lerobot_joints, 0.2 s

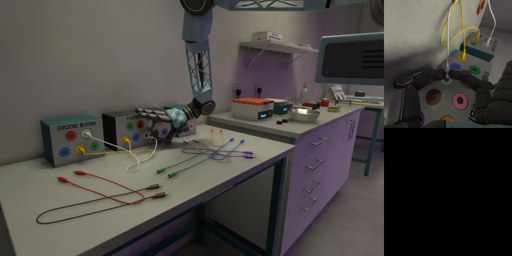R joints -13 78 -32 94 -59 -81 15, 825 74 54, 46 74 -49, 6 53 85, 4, tips 0 -17 158, 30 127 155, 0 11 161, -30 124 158. Torso joints 709. Camera 68 702 330, 62 -74 -24, -76 -65 2
{"j1.pos": -13.1, "j2.pos": 77.8, "j3.pos": -32.5, "j4.pos": 93.7, "j5.pos": -59.0, "j6.pos": -81.1, "j7.pos": 14.6, "grip.pos": 3, "thumb_x.pos": 0.0, "thumb_y.pos": -16.7, "thumb_z.pos": 158.5, "index_x.pos": 30.3, "index_y.pos": 126.6, "index_z.pos": 155.2, "middle_x.pos": 0.0, "middle_y.pos": 10.9, "middle_z.pos": 161.0, "ring_x.pos": -30.3, "ring_y.pos": 124.0, "ring_z.pos": 157.6, "t1.pos": 708.8}

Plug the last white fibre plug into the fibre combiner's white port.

{"j1.pos": -12.9, "j2.pos": 77.9, "j3.pos": -32.5, "j4.pos": 92.8, "j5.pos": -59.1, "j6.pos": -80.7, "j7.pos": 15.2, "grip.pos": 0, "thumb_x.pos": 0.0, "thumb_y.pos": -5.6, "thumb_z.pos": 151.5, "index_x.pos": 30.3, "index_y.pos": 126.6, "index_z.pos": 155.4, "middle_x.pos": 0.0, "middle_y.pos": -6.1, "middle_z.pos": 149.9, "ring_x.pos": -30.3, "ring_y.pos": 127.5, "ring_z.pos": 154.1, "t1.pos": 708.8}
